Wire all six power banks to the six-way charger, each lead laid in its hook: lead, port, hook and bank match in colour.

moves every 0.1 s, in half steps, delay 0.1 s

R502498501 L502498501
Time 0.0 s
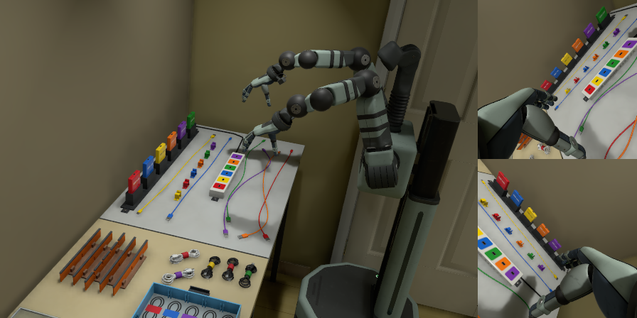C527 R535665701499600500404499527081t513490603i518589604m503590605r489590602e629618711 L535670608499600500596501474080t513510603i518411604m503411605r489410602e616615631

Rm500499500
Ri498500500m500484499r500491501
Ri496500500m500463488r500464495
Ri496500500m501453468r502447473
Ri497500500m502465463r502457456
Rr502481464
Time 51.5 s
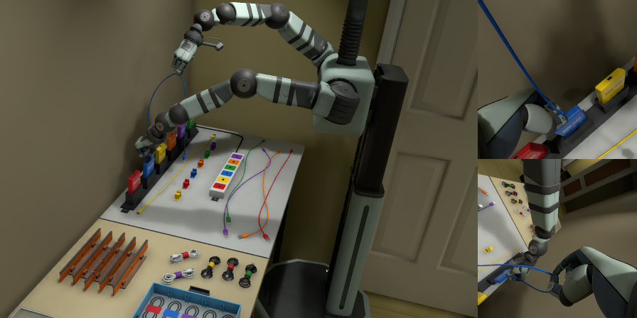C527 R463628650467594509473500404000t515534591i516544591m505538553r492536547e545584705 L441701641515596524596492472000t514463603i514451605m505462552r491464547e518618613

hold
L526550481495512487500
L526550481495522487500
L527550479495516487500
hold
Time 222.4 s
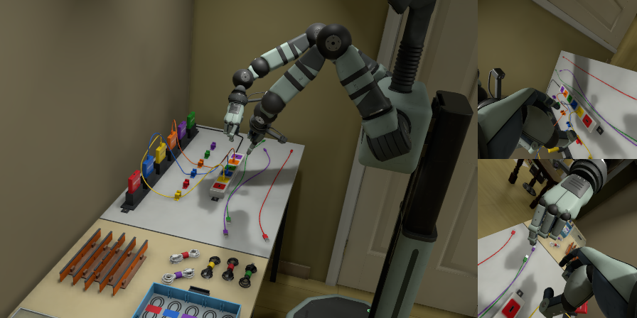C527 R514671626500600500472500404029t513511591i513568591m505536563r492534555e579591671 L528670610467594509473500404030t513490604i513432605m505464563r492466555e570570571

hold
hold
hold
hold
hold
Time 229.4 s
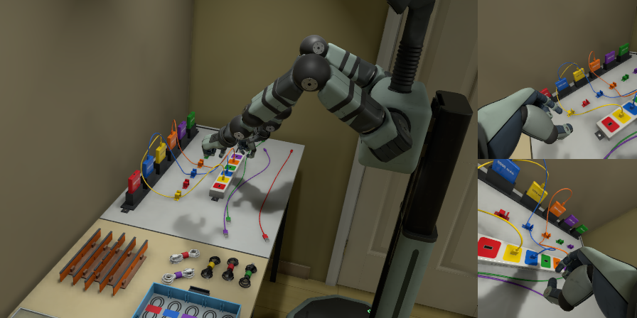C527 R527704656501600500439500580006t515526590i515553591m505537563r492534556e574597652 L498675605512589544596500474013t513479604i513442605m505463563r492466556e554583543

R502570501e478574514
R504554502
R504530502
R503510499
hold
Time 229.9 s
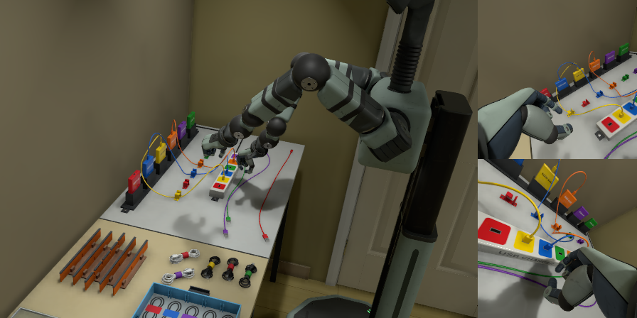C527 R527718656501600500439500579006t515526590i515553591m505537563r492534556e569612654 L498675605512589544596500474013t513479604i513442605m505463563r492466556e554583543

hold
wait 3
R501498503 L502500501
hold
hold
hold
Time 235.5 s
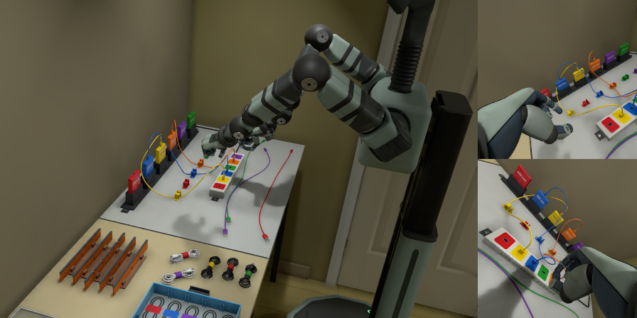C527 R528695657496600509409493540000t515540589i515549591m505537555r492536549e578589660 L498675606512589544596500474013t513479604i513442605m505463563r492466556e554583543

R502438501505464502500t501500500m500500501r500499500
R502438501506462501500t500500499m500500502r500499502
R502438501506462501500t499500500
R504438502506464501500t500501500m500500501
R504438502507464503500t500503499i500497499m500500501
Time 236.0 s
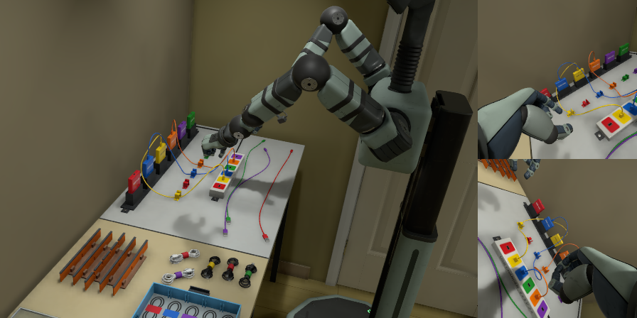C527 R528678657491599513401490506000t515539589i515549591m505537556r492535550e590576668 L498675606512589544596500474013t513479604i513442605m505463563r492466556e554583543

R502440501507462503500t501505497i501495498m500500499r500500499e549476548
R502440501506462501500t500503499i500497499m500500498r500501498
R502440501506462501500t500500499i500499500
R502440501508462501500m500500501r499500500
R502440501508462501500r500499501
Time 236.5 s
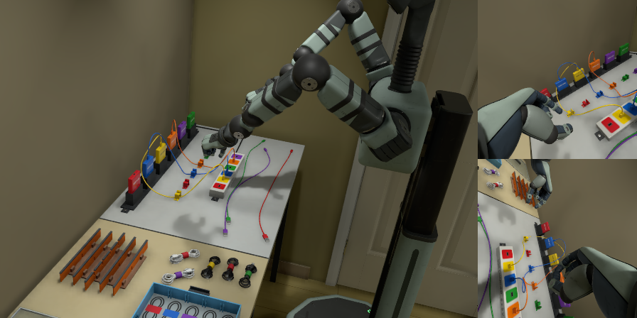C527 R528661657484598515405489470000t515539589i515549591m505537555r492536548e604568680 L498675606512589544596500474013t513479604i513442605m505463563r492466556e554583543

R500440500506464501500t500501500r500499502
R500442500506464501500t500502500i500498499m500500501
R501442503508462501500t501504498i501496498
R502442501507462503500t501503498i501497498m500500498r500501498
R500442500505464502500t500501500i500499500
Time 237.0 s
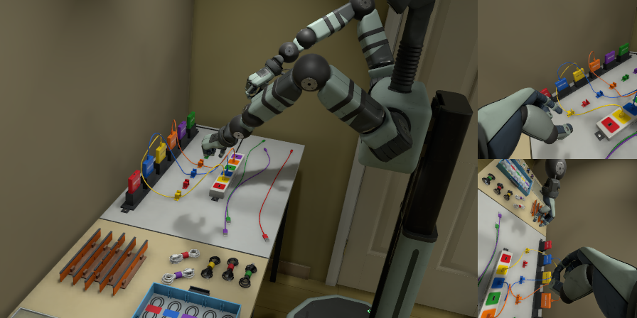C527 R527645658477596516422492438000t515539589i515548591m505537556r491535550e615565686 L498675606512589544596500474013t513479604i513442605m505463563r492466556e554583543

R500444500506464501500m500500499r500500499
R500444500508464501500m500500501r500499501
R500444500508462501500i500499499m500500502r500499502
R499444502506462501500m500500502
R499444502506464501500
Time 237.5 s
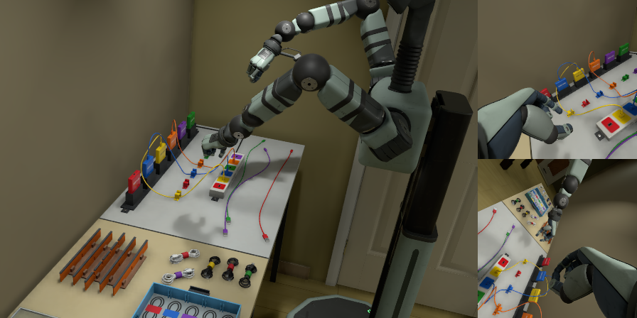C527 R527630658471595513449496414000t515539590i515549591m505537556r491535550e619565687 L498675606512589544596500474013t513479604i513442605m505463563r492466556e554583543

R502444501506464501500
R502448501506466501500
R502468501504478502500
R503490499
R503498499
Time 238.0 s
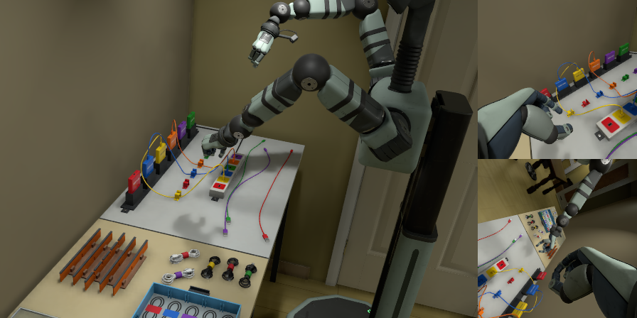C527 R526618658467594509474500404000t515539590i515549591m505537557r491535550e618565687 L498675606512589544596500474013t513479604i513442605m505463563r492466556e554583543

hold
hold
hold
R501500498
R502500496
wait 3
R506518501500516496500t500498503i499501503m500500501r500500501 L508496468
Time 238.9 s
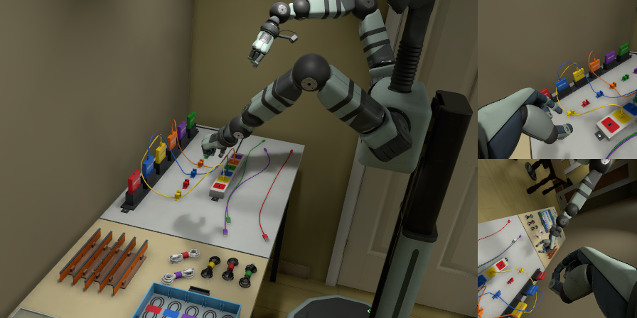C527 R526618658467594509473500404000t515539590i515549591m505537557r491535550e618565687 L498675606512589544596500474013t513479604i513442605m505463563r492466556e554583543

R509538500498530490500t499481513i498514512m500500502r500499503 L512494444
R512544497497536488500t498460514i496533513r500499504 L511496457
R512544499497536488500t497456508i499536507m500500505r500499504
R508544501497536488500t499469501 L503500499
R506546505497536488500e488502497
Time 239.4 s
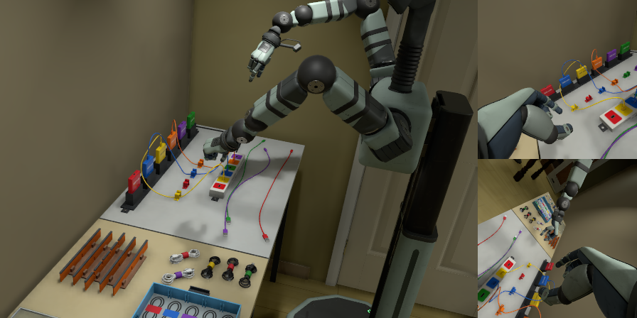C527 R528627657478597514450501413040t513505605i512579605m505537559r491534554e618564686 L500674597512589544597500474013t513479604i513442605m505463563r492466556e556582537

R509546504498536490500t500494499e488504497
R511544500498534490500t500497499i500501500
R512542499497534488500
R511544500497536488500
R510544502499536488500
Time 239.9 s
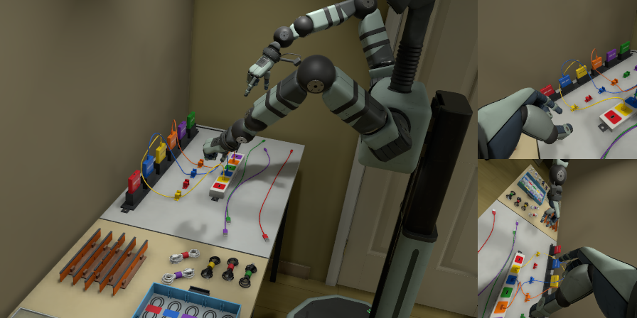C527 R530640658494599516425506435061t512490603i513589604m505537562r492533555e616564684 L500675598512589544596500474013t513479604i513442605m505463563r492466556e556582537

R510546502499536488500
R510544502496536489500
R510544502496536489500
R510544502497534488500
R510544502497534488500
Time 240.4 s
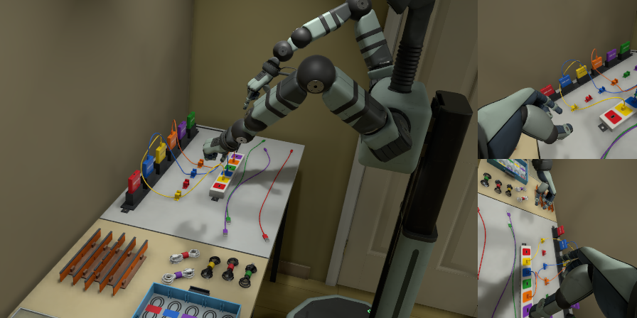C527 R533653659510599512408514464061t512489603i513589604m505537562r492533555e610565680 L500675598512589544597500474013t513479604i513442605m505463563r492466556e556582537

R510544502498536490500
R510546502499536488500
R509546504497536488500
R509546504496534489500
R509548504498532490500
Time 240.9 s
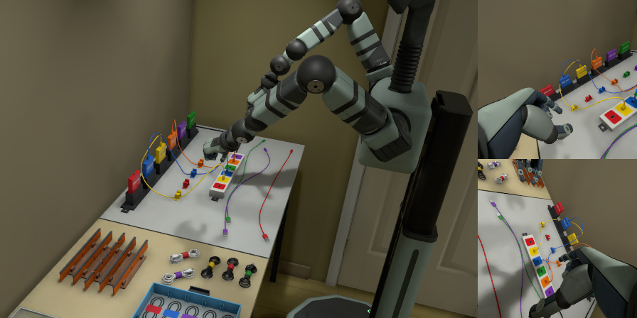C527 R536665659524597503403524496061t512489603i513589604m505537562r492533555e602569677 L500675598512589544597500474013t513479604i513442605m505463563r492466556e556582537

R509550504498528490500
R508554501499524493500
R508560501499520493500
R505564502498516495500
R505568502499512497500
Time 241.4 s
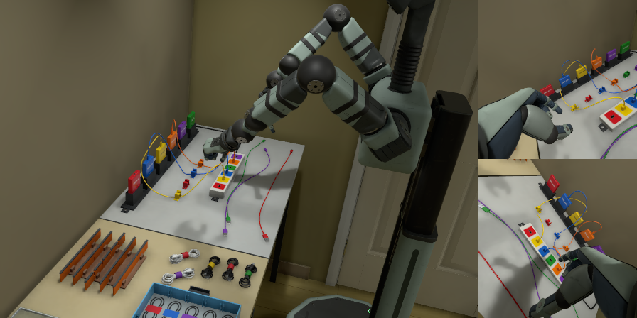C527 R537680660532595494408533520061t512489603i513589604m505537562r492533555e592576675 L500675598512589544597500474013t513479604i513442605m505463563r492466556e556582537

R504574502
R504576500500502500500
R503578499500502500500
R502578501
R502576501e467564505
